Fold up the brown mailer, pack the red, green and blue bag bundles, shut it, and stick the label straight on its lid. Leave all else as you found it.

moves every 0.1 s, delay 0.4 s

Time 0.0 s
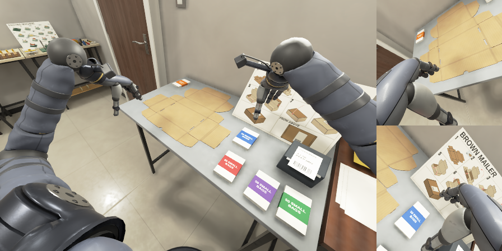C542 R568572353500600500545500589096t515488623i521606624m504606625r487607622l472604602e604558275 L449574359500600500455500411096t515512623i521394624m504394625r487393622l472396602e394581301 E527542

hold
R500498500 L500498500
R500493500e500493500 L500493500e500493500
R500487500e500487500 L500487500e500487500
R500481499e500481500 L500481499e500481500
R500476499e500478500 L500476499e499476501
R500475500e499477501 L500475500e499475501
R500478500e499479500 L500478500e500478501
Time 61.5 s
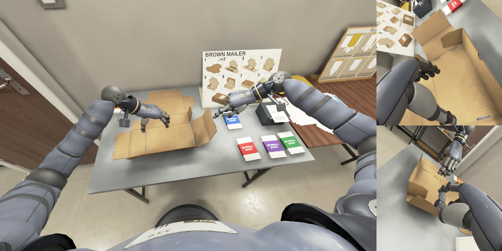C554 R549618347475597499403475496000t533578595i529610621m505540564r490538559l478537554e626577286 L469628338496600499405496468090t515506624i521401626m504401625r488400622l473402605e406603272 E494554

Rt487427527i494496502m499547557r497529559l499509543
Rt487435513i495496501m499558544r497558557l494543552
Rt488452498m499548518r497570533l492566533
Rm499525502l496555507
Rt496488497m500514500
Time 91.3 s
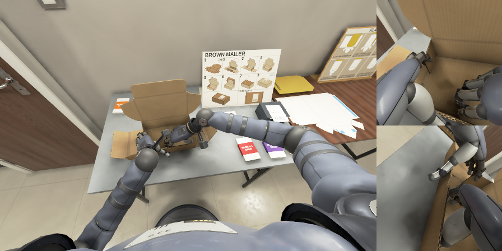C554 R495652328498600501400498490095t516493624i521602625m505604626r487603621l472602604e593594303 L470647328528590534575502434096t514536607i521371607m504369608r488369604l469375583e432631230 E494554

R509456508t494499500
R516459509t494499500e515477505
R527468511 Lt501499501
R539479513t498500500 Li483493490
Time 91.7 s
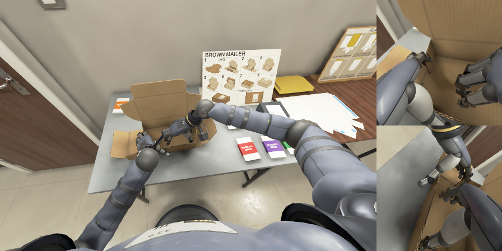C554 R495641330499600500400499491095t522492624i521602625m505602626r487603621l472602604e593591306 L470647328528590534576502434096t514536606i521371608m504369608r488369604l469375583e433631231 E494554

R546487515 Lm512519506
R549491516499500501500 Li483492490
R549494516499499504500 Li483492490
R550497515499498506500 Lt500499501
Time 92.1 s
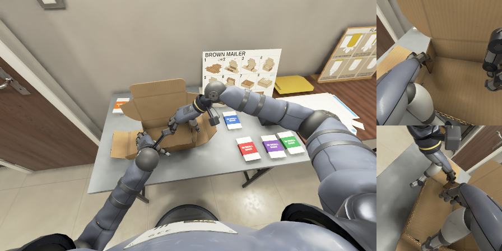C554 R504625334500600500400500491096t516491624i521602625m504602625r487603621l472602604e599582308 L470647328528590534575502434096t515537605i521371608m504369608r488369604l469375583e433631231 E494554

R550501516498497509500
R550505516498496512500e521499478
R549511515498496514500 Lm512520507
R548517515497496515500 Lt499500501i483492489
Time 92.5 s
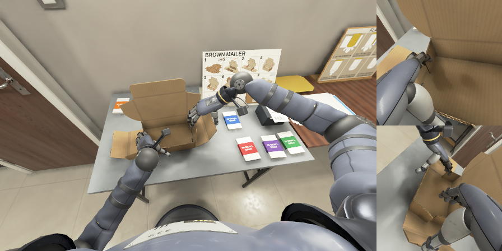C554 R525621340495600500401495490096t515491624i521602625m504602625r487603621l472602604e612578300 L470647328528590534575502434096t516536606i521371608m504369608r488369604l469375583e433631231 E494554

R543527513497495516500
R537535512498495516500
R524530508499496512500 Li483491489
R510515504 Lt500500499
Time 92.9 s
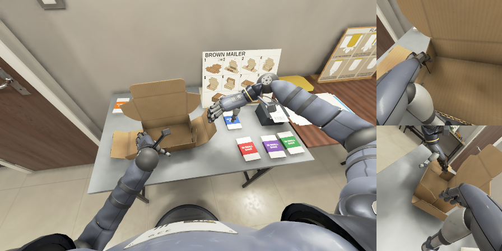C554 R545623346477597496404477485096t515491624i521602625m504602625r487603621l472602604e621578291 L470647328528590534575502434096t516536606i521371608m504369608r488369604l469375583e433631231 E494554

hold
R499500501500500499500 Lt501500499
hold
Rt500501500m500499500r500498500l500499500 Li483490489
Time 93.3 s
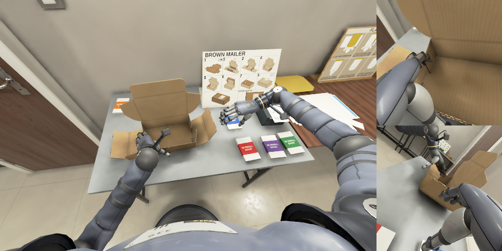C554 R558635350458590491412457481096t515491624i521602625m504602625r487603621l472602604e619585289 L469647328527590534576502435096t514536607i521371607m504369608r488369604l469375583e432631230 E494554

R497507500t500510500i500491500m500491500r500490500l500493503
R493516498t500513500i500488500m500488500r500487500l500493504
R485517496t500512500i500490499m500488500r500487500l500496502 Li483491488m512521507
R477511496t500512500i500491499m500488500r500487500l500491503e496504501
R472505496500501500500t500506500i500489500m500489500r500494500l500488502
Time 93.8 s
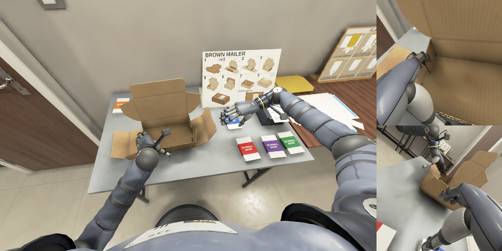C554 R558635350458591491412458480096t515491624i521602625m504602625r487602621l472602604e618586289 L470647328528590534576502434096t515537606i521371607m504369608r488369604l469375583e433631231 E494554

R471503495t500506500i500494500m500495500r500495500 Lt500499501
R471502494t500504500i500495500m500496500r500497500l500494501 Lm511521507
R472499495t500504500
R475494495500500501500i500498500 Li483490488
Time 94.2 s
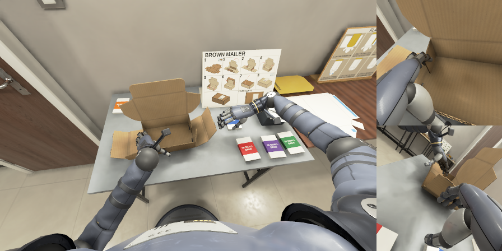C554 R553641348459591491412458480067t515506624i521588625m504588625r487586621l472594607e616589289 L470647328528590534575502434096t515537606i521371607m504369608r488369604l469375583e433631231 E494554

R477488496t501512499i500493500m500496500
R478485496499500502500t501521497i500488499m500494499
R476487496499500503500t500499500i500501500m500501500
R475490496499500503500e495500505 L500505501498498498500m511522507
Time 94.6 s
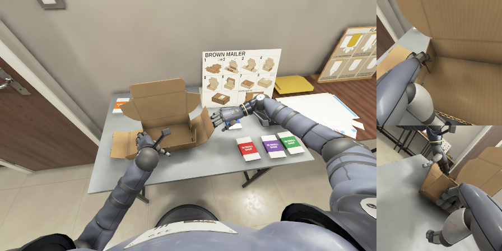C554 R541641346459591492411458481053t515512624i521580625m504580625r487581621l472583609e614591290 L470647328528590534575502434096t515536606i521371607m504369608r488369604l469375583e433631231 E494554

R474492496499500503500m499506501 L501505502498497498500
R474494496500500503500 L502505502498496497500i482490487
R474497495500500503500m499504500 L502505502499496497500
R474501495499500503500 L502505502499495498500e504501504
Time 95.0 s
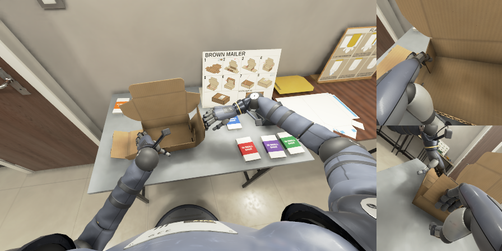C554 R531636344456589491413455482032t516527623i521572625m504575625r487580621l472582610e613591291 L470647328528590534575501434096t515536606i521370607m504369608r488369604l469375583e433631231 E494554

R475506495m500502500 L502505502498495498500e501500507
R477511495i500503501 L502505502498496497500e499500508
R479514496i500504501 L502504502499497497500i482491488m511523508e497499507
R483514497501500496500m501499500 Lm511524508e497499505
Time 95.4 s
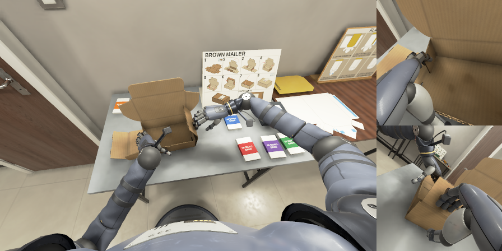C554 R520633342452587490415451482049t515515624i521578625m504580625r487580621l472582610e610593292 L470647328526590535578501438096t515536606i521370607m504369607r488369604l469375583e435631231 E494554

R489511498502500490500i500503500 L500503502499500498500
R494508499503500485500i500501500m500498500 L499503502
R496506500504500482500 L499502503500501499500t501500500i482491488m511524508
R496505500504500481500i500498500m500498501e495480518 L498502503500502499500
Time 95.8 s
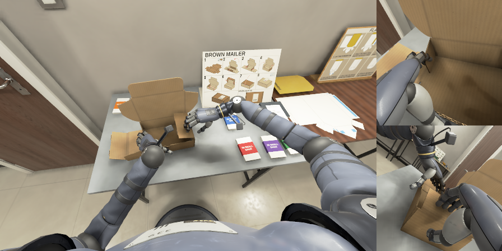C554 R511636340451586489416449482051t515514624i521579626m503582625r487580621l472582610e605596294 L471647329524590536582501442096t515536606i521370607m504368607r488369604l469375583e434631235 E494554

R496506500504500481500m500498501e493480518 L498501503500502499500m512524508
R497508500503500481500 Li483490488
R499510500503500482500m500498500 Li484490488
R501508501503500486500
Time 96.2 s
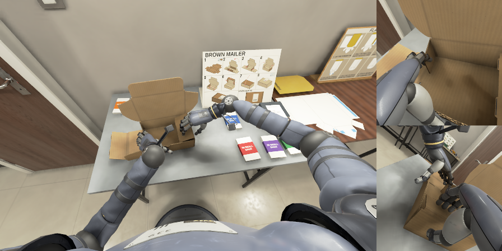C554 R508639339468594493408467480052t515514624i521581626m504581625r487580621l472582610e603592299 L470647330524590536581502441096t515536606i520370607m503369607r488369604l469375583e434631236 E494554

Lm513523508
hold
Li484489487
Rt500501500i500499500m500498500l501501500 Lm514523508
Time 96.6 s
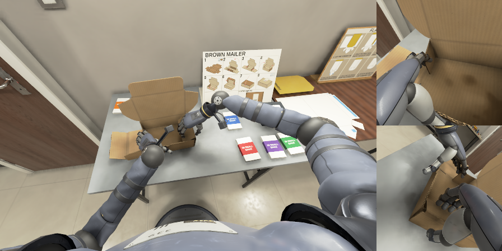C554 R508643339494600498402494479051t515514624i521580626m504580626r487580621l472582610e599585305 L470647330523590536580503440096t515536606i520371608m503370608r488369604l469375583e433630236 E494554

R500501501495499501500t500505500i500495500m500499500r500495500l501497500 Lt499500500
R501501501488498503500
R501501502482497505500t500505500i500499500r500495500
R500501502481496505500t500504500r500495500l500497500 Li485489487
R500501502481496505500t500504500r500501500 Li485488486
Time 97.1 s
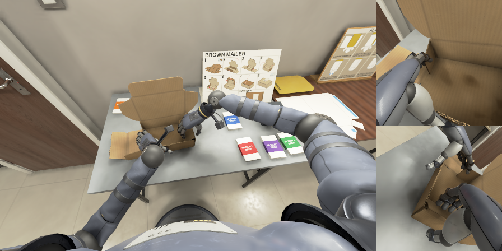C554 R509643339500600500402500479050t515514624i521580626m504579626r487580621l472583610e598584307 L470647330523590536580503440096t515536606i520371608m503370608r488369604l469375583e433630236 E494554

R500501501481496505500r500501500l500497500
R500502501481496505500t499504500l500497500 Lm515523508
R500502502481496505500 L500502502500501498500
R500503502481496504500t500504500l500497500 Lt501500500
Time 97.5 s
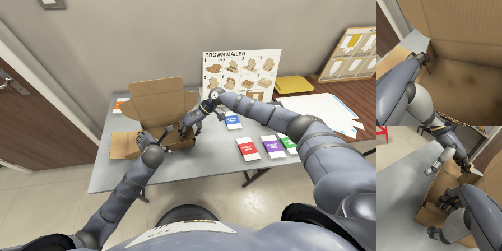C554 R509643339494597478403489476043t515520624i521577626m504579626r487576621l473579610e592587308 L470647330523590536580503440096t515537606i521371608m503370608r488369604l469375583e433630236 E494554

R500503502481496504500t500501500l500497500
R501502501486497503500t501514497i500491499m500495499r500498500l500501500
R503503501493499500500t503528491i500483497m500491498r501496500l500500499 Li485487485
R504503501t504537484i499479495m500489497r501495499l500499500
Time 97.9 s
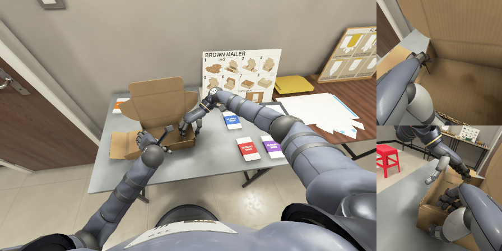C554 R509643338489587451406475476039t515524624i521578626m504579626r487578621l473575610e581591310 L470647330523590536580503440096t515536606i521371608m503370608r488369604l469375583e433630236 E494554

R504502501499500498500t503531486r501495499l500499500 Lm515523508
R503501501t503528486i499482494m501491498r500496499l500498500 Lm515523508
Rt503526488r500497500 L500501500
Rt503526488i500481494m500491498r500497500
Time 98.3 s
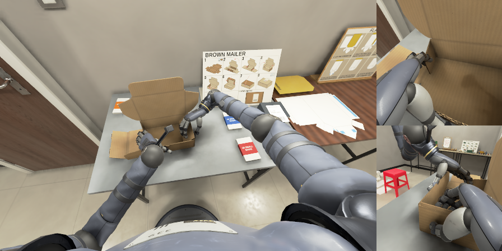C554 R509644338488575435409466478027t516531623i521570625m504574625r487576621l473575609e568591312 L470647330524590536580503440096t515537606i521371608m504370608r488369604l469375583e433630236 E494554

Rt502527487i500481494r500497500l500498500
Rt502528486i500480493m500491497r500497500
Rr500497500l500498500 Li484487485
hold
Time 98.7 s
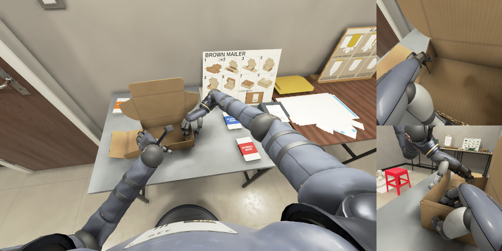C554 R511644338490575435408468477015t516538622i520567624m504569624r488571620l473573609e568591312 L470647330524590536580503440096t515537606i521371607m504369608r488369604l469375583e433630236 E494554

Lt499500500
R500505501t501522490i500484495m501493498r500497499l500498500
R500511501499501499500t500518493i500486497m500494499
R500516500499501497500t499515495i500487497m500495499r500498500 Li484487485
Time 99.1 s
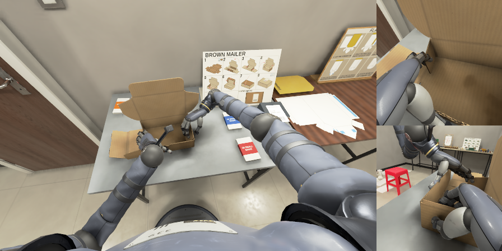C554 R511644338490575435408468477014t516539622i520567625m504568624r488569621l472571609e568591312 L470647330524590536580503440096t516537606i521371607m504369608r488369604l469375583e433630236 E494554

R501521500t500515494i499490497m500496499r500499500l500499500
R501523499498502495500t499513495i499491497m500497499
R501524498497502492500t497511496r500499500 Li483489485m514525508
R501523497495503492500t495510497i500492498l500499500
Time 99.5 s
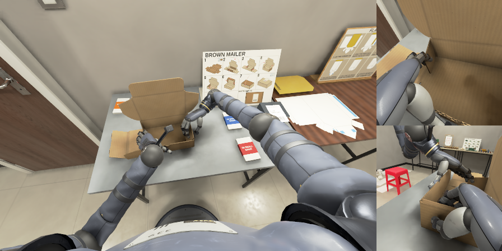C553 R510645339490576436408468476014t518539622i521567625m504568624r488568621l472569609e566591313 L470647330524590536580503440096t515537606i522370607m504369608r488369604l469375583e433630236 E494554

R502521496492503494500m500499500 Li482489485
R502519496t494510497 Li482489485
Ri499495499l501499500 Lm513526507
hold
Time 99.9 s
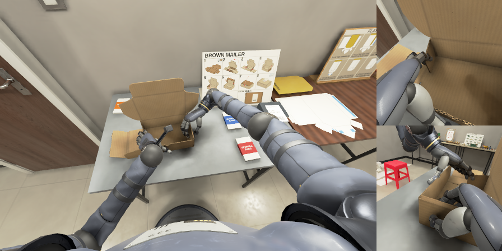C553 R510646341493580441408472473012t523539622i521566624m504566624r488567621l472568609e565590315 L470647331525590535579502439096t515537606i522369607m505368608r488369604l469375583e432630238 E494554

R503518495 Li481489486
Rt495510496i500497499l500499500
Lm513526507
hold
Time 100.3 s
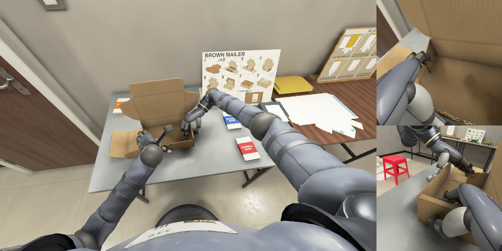C553 R510647342494582444407475473012t522538623i521563624m504565624r488566621l472567609e567590314 L470647331525590535579502439096t515537606i522370606m505368608r488369604l469375583e432630238 E494554

R502513494487502498500t497505499i500499500
R503505494486502501500t500500501i499500500l500501500 Li480489486m513527507
R503499495486502503500t500498500i500502500m500502500r500502500l501502500
R503495496488502503500t501498500i500502500m500503500r500503500l501504500e495500500
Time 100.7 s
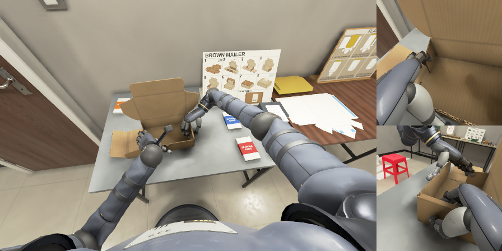C553 R510647342495583444407476473011t522538622i521563624m504565624r488566621l472566609e568590315 L470647331525590536579502439096t515537606i522370606m504369608r488369604l469375583e432630238 E494554

R503494497490502502500m500501500r500501500 Lt501500500m513526507
Rr500499500l500502500
R501499498496501501500 Li480488486
Ri500498499
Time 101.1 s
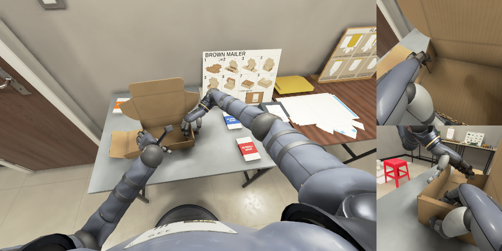C554 R510646339492580441408472474015t521536623i520566625m504566624r488567621l472567609e568591312 L470647330524590536580503439096t514537606i522371607m504369608r488369604l469375583e433630236 E494554

Ri500498499
R500501500i500498499m500498499 Li479489485m512526506
hold
Rt496497501i501503501m500501501r500501500l500499500
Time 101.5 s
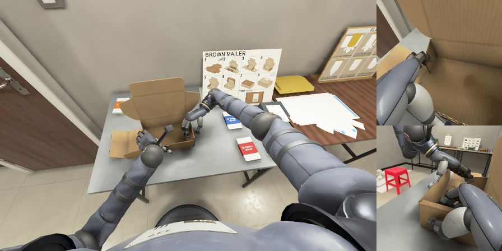C554 R510644338490575435408468477019t522534623i520567625m504568624r488568621l472570609e568590313 L470646330524590536580503440096t515537606i522371607m504369608r488369604l469375583e433630236 E494554

Rt495510497i500496500m500498500r500499500l500497500
Rt497524490i500489497m500494498r500498500
Rt501533484i499482495m500491497r500496499
Rt502529485r500496499l501500500 Li479489484
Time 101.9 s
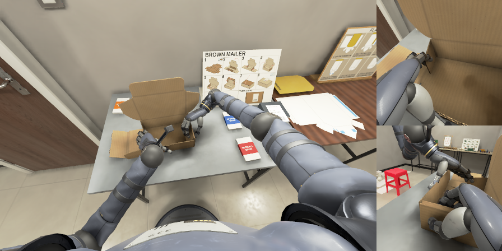C554 R510644338489575435408467478018t522534623i520567624m504567624r488568621l472570609e568590313 L470646330524590536579503439096t515537606i522370608m504370608r488369604l469375583e433630236 E494554

Rt502529485i500484495m500494499l501498500
Ri500484494r500498500l501497500
Ri500483494m501494498r500498500 Lt500499501
Rt502529485i499482494m501493498l500497500
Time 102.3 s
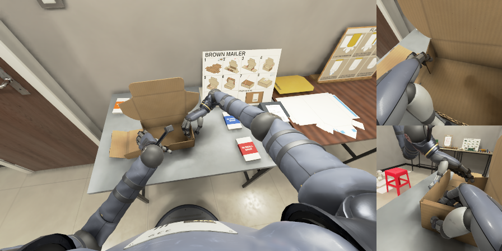C554 R511644338490575435408467477010t518539622i521564624m504563623r488566621l472567609e568590313 L470646330524590536579503439096t515537606i522370608m504370608r488369604l469375583e432630236 E494554

Rr500498500 Li478489484m512526507
Rr500498500
Lt501500500
hold
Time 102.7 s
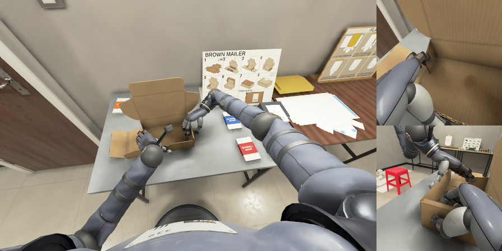C554 R511644338490575435408468476007t519540622i521563624m504562623r488563620l472564609e568590313 L470647330524590536579503439096t515536606i522370607m504370608r488369604l469375583e432630236 E494554

Ri500483493r500498500
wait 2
R498507500499501499500t501527486i500485494r500498500 Li477489484
R498513500499501498500t501522490i500488496m500496498r500499500
R499518500499501497500t499519492i500489496m500497498
R499521499498502496500t497517493i499492497m500498499r500499500
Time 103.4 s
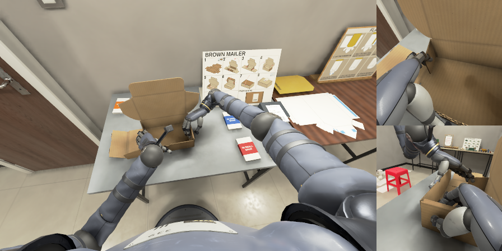C554 R511644338490575435408468477007t519540622i520562625m504561624r488560620l472562609e568590313 L470647330524590536579503439096t515536606i522371607m504370608r488369604l469375583e432630236 E494554

R499523498497502494500t495514494i499493498m500499500
R499524497496503492500t494512495i499494498
R499523497t494512496i500496499m500501501 Lt499500500
R499502503498500501500t493512496 L499502504499500500500m512527508
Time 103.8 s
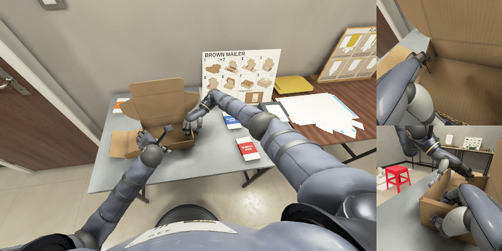C553 R510645340491577437408469475005t522541622i521562624m504560623r488559621l472562609e565590314 L470647331524590536579503439096t516536606i522370607m504369608r488369604l469375583e432630237 E494554

hold
R498501501493500500500t494512495i500494498m500499500l500499500
R498501498t497511496i500491497m500498499
hold
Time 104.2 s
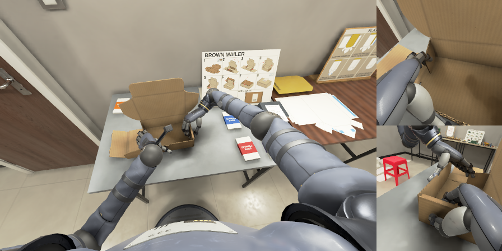C553 R510647341494582443407474473004t524541622i520560624m504559623r488558621l472562609e567590315 L470647331525590535579503439096t516536606i522370607m504369608r488369604l469375583e432630238 E494554

R500502498t499509497i500494499m500499500 L501502500t500500499
Rt500503499i500499500m500500501
Rt500500499i500501500m500501500r500501500l500501500
Rt500498500i500503500m500503500r500503500l500503500 Li478490485
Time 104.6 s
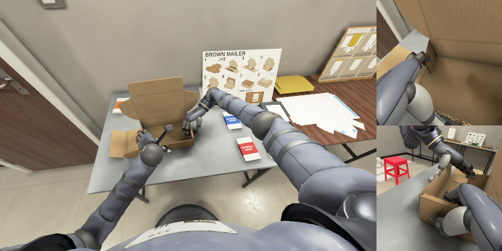C554 R510646341493582443408472472004t521542622i520562624m504560624r488558621l472562609e568590313 L469647331523591535579503439096t515536606i521370607m504369608r488369604l469375583e432630237 E494554

Rt500497500i500504500m500504500r500504500l500505500 Lt501500501
Rt500495500i500505500m500505500r500506500l500506500
Rt497480501i500515500m500514500r500514501l499514500 Lm512528508
Rt496473501i500523500m500524500r500520501l498520500
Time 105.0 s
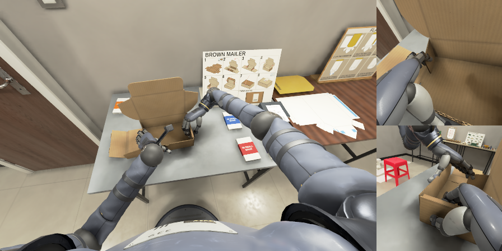C554 R510646341493581442408472472006t521540623i520562625m504560624r488558621l472561609e568590313 L470647331523591535579503439096t515537605i521370607m504369608r488369604l469375583e432630237 E494554

Rt496469501i500526500m500531499r500526501l500520500
Rt497472501i500524500m500524501r500520501l500521496
R500503499i500512500r500517499l502514495
Ri500503500m500504501r500510499l502509496 Lt500499500
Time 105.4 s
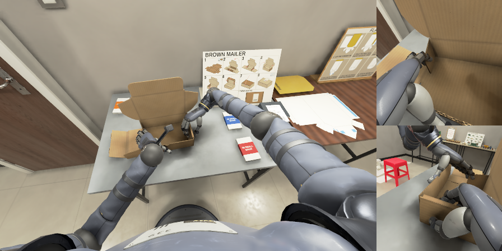C554 R510646341493581442408472473021t520533623i521570625m504568624r488566621l471569609e568590313 L470647331523591535579503439096t515537606i521370607m504369608r488369604l469375583e432630237 E494554

hold
Li478490486m512528509
Rr500501500
hold
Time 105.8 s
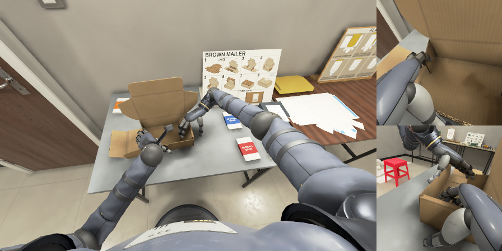C554 R510646341493581442408472473089t515497625i521601625m504599625r488593622l471596607e567590313 L470647331523591535579503439096t515537606i521370607m504369608r488369604l469375583e432630237 E494554

R500502498498501498500
R499496496497503496500
R498488494499506495500 Li478491486
R498477497508507498500 Lt501500501
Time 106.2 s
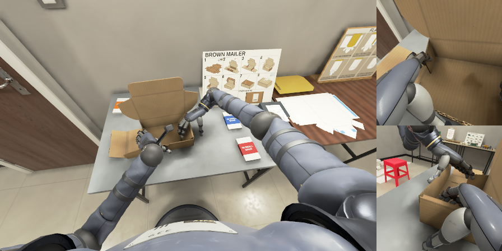C554 R510646341493581442408472473090t515495625i521599626m504600625r488599621l472599605e567590313 L470647331523591535579503439096t515536606i521369607m504369608r488369604l469375583e432630237 E494554

R498468501517506500500e548486495 Lm512529508
R492466504521508498500e542480497
R483470504521512495500
R471481505520516493500 L500502500
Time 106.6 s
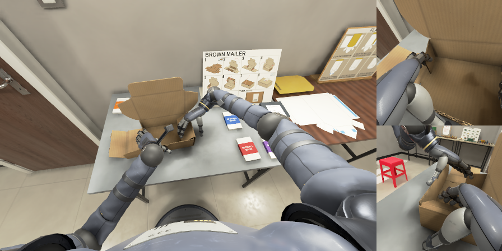C554 R509643339493582443405477478090t515495625i521599626m504600625r488600621l472599605e573590312 L470647330523591535579504439096t515536606i521370607m504369608r488369604l469375583e432630236 E494554

R462492506519518491500
R456502506518519490500
R454506506518518490500 Lt499500500
R467506504512512494500
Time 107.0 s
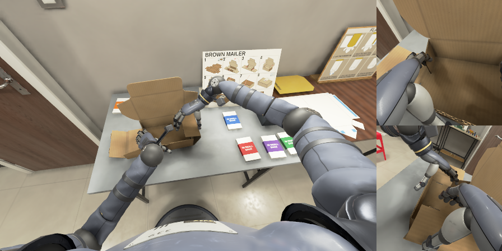C554 R504630342491595471402487486091t515494625i521599626m504600625r488600621l472599605e590583311 L470647331523591535579504439096t516536607i521370607m504370608r488369604l469375583e432630237 E494554

R486503502505505498500
Lt499500499
L501502500500500498500
L501502500i478491485m513528508
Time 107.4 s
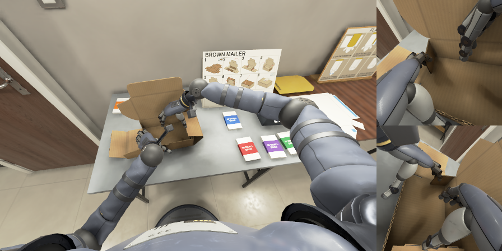C554 R487631345501600498401501510090t515494625i521599626m504600625r488600621l472599605e585577315 L470647331523591535579504439096t515536607i521370607m504370608r488369604l469375583e432630237 E494554

hold
R502496500500500501500t500506500i500494500m500493500r500492500l500494503 Lt501499500
R509487501500498503500t500510500i500489500m500488500r500487500l500490504 Lt501499501
R522485501500495507500i500490500m500488500r500488500l500490504e526496492
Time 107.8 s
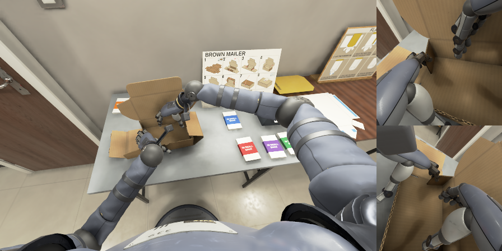C554 R486632345501600500401502513090t515494625i521599626m504600625r488600621l472599605e582577316 L469647330523591535579504439096t514537606i521370607m504370608r488369604l469375583e432630236 E494554

R538495500499490514500t500508499i501490500m500488500r500488500l500490502
R551506501498487519500t500509500i501490500m500494500r500495500 Li478490486
R556512502498485522500t500509500i500496500m500495500r500495500
R556513502499485523500t500503500i500496500m500496500r500497500l500497499 Lm513527508
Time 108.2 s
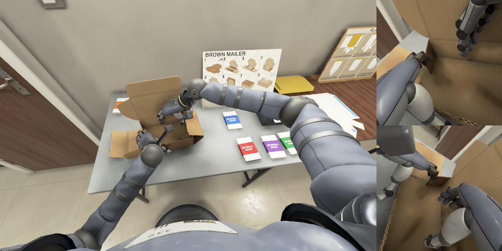C554 R488628345498600500401498511074t515502625i520591626m504591626r488590621l472592608e585576315 L470647331523591535579504439096t515536606i521371607m504370608r488369604l469375583e433630236 E494554

R554516502499485524500t500502500l500498500 L499501501500500498500i478490486
R541518501499487520500i500499500m500499500 L498500501501500498500
R518518499499493511500t500510499i500495499m500497499r500495500l500496500 L498500502502500499500
R496515497499497504500t501519497i500491499m500495499 L497499502
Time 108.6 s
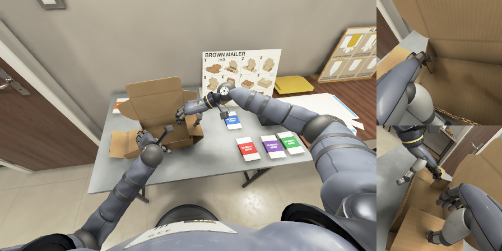C554 R508630346472596495405471492055t515512625i521582626m504582626r488582621l472584609e602583304 L469647331523591535579504439096t515536606i521371607m504370608r488369604l469375583e432630236 E494554

R484508495t501518497i500490499m500495499 L497499502501501499500i478489485m513526507
R480503495t499493500i500502500m500501500r500503500l500503500e493501505
R478501495t499485502 Li478488484m514525506
R476502494t498481502 L501499500501500498500t500501500
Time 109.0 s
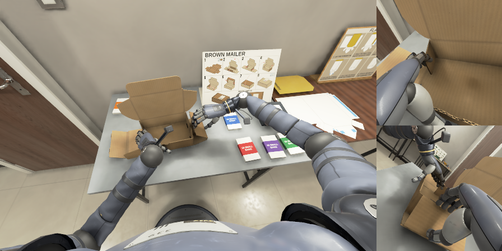C554 R520636346451587489416450480047t516517624i521579625m504579625r488578622l472580609e606593295 L469647331522590537579506439096t515536606i521371608m504371609r488369604l469375583e431630236 E494554

R475505493t499489500 Lm515524507
R479504495501500497500t499494500 Li478488484
R487503497502500491500t500498500 L500500500t499500499i478488483m515523506
R492503498503500486500t500500501 Lt499500500
